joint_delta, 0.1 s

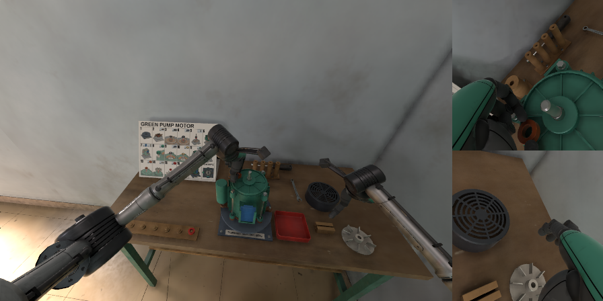R joints 23 40 -21 101 14 -93 69, 502 -352 147, -5 6 -100, 63 -77 -8, 96, tips 15 -37 106, 21 129 107, 3 130 108, -13 131 105, -30 124 84. L joints 49 17 -46 94 27 -87 34, 536 19 228, -7 2 -100, -97 25 7, 14, tips 17 -25 107, 17 -66 108, 7 -44 67, -10 -42 60, -22 -40 54. Torso joints 335. Base. Camera 108 10 648, 81 9 -59, 11 -99 0

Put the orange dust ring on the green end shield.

Rt500500499i500500500m500500500r500500500l500501499 L503503501513499495498497t500499499i501504499m500500500r500500500l500500500 B500500500
